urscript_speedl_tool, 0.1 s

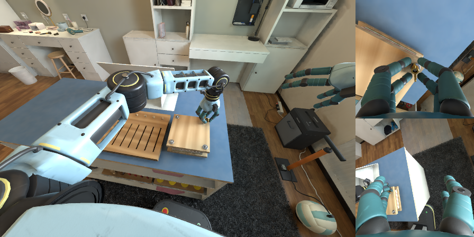R 415 240 319, -11 82 57, 87 35 -33, 112, tips 19 -66 131, 19 66 131, -19 66 131, -19 -66 131. L 142 458 389, 0 100 -1, 95 0 32, 11, tips 18 13 131, 19 -14 131, -19 -13 131, -19 13 131. Base. Head 17 50. Camera 1331, 0 76 65, 100 0 0

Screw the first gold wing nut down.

speedl(in_tool([-0.002, 0.002, -0.004, 0.00, 0.00, 0.00]), a=5) # right
rq_move(0) # right
set_thumb([0.000, 0.000, 0.000]) # right
set_index([0.000, 0.000, 0.000]) # right
set_middle([0.000, 0.000, 0.000]) # right
set_ring([0.000, 0.000, 0.000]) # right
speedl(in_tool([-0.003, -0.003, -0.008, 0.00, 0.00, 0.00]), a=5) # left
rq_move(222) # left
set_thumb([0.000, 0.000, 0.000]) # left
set_index([0.000, 0.000, 0.000]) # left
set_middle([0.000, 0.000, 0.000]) # left
set_ring([0.000, -0.010, -0.001]) # left
set_base([0.000, 0.000, 0.00])
set_head([0.00, 0.00])
